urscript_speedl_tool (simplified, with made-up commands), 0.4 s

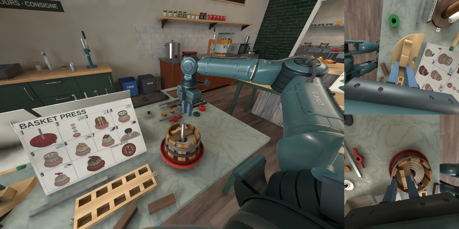R 70 299 455, 0 100 -1, 51 -1 -86, 25. L -362 269 97, 0 100 0, -50 0 87, 15. Base. Camera 528, 0 57 82, 100 0 0

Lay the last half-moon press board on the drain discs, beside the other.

right: speedl(in_tool([0.000, 0.000, 0.000, 0.00, 0.00, 0.00]), a=5)
right: rq_move(196)
left: speedl(in_tool([0.000, 0.000, 0.000, 0.00, 0.00, 0.00]), a=5)
left: rq_move(255)
set_base([0.002, -0.122, 0.000])
